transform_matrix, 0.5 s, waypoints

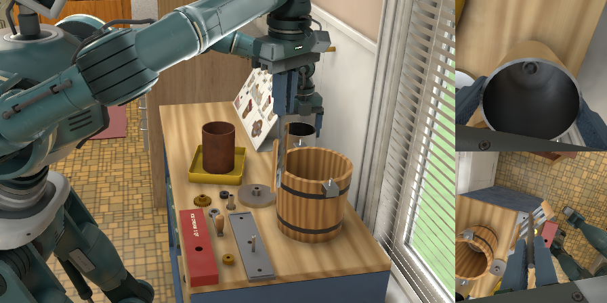R 523 -144 456, 0 0 -100, -71 -71 0, 9. L 588 413 142, 0 0 -100, 96 27 0, 99. Base. Camera 501 -949 786, -8 88 -46, 100 9 1
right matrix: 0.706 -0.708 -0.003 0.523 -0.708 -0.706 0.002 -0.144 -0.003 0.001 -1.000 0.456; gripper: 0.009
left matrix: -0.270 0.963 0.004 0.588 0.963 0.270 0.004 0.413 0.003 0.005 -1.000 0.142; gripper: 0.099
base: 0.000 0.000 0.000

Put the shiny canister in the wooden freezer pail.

right matrix: 0.706 -0.708 -0.001 0.522 -0.708 -0.706 0.003 -0.145 -0.002 -0.001 -1.000 0.457; gripper: 0.000
left matrix: -0.279 0.960 0.003 0.596 0.960 0.279 0.004 0.346 0.003 0.004 -1.000 0.322; gripper: 0.089
